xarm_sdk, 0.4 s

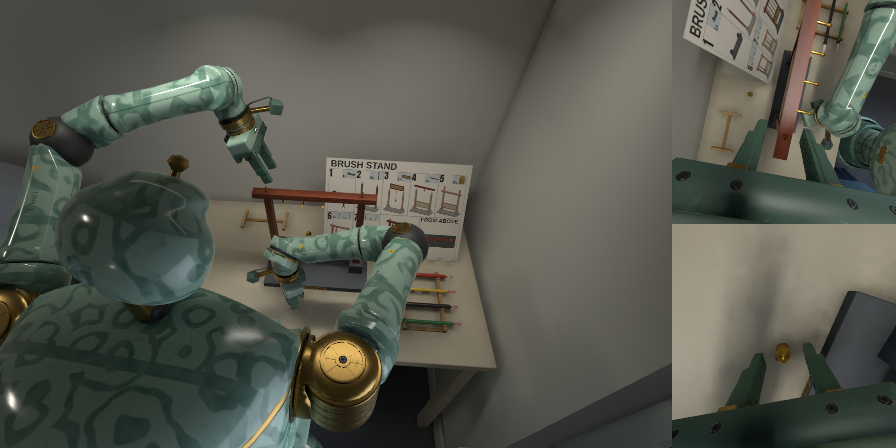R 406 -61 24, 1 0 -100, 82 58 0, 45. L 526 -8 373, 4 -34 -94, -100 -10 -1, 40. Base. Camera -71 -253 893, 66 10 -74, 16 -99 2
right.set_servo_cartesian([405.6, -61.4, 24.0, 179.8, 0.2, 125.1])
right.set_gripper_position(351)
left.set_servo_cartesian([525.8, -7.6, 372.9, -179.7, -20.1, -84.6])
left.set_gripper_position(311)
base.move(0.0, 0.0, 0.0)

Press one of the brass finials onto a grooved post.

right.set_servo_cartesian([406.1, -61.4, 17.5, 179.8, 0.2, 125.1])
left.set_servo_cartesian([525.7, -7.7, 372.9, -179.7, -20.1, -84.6])
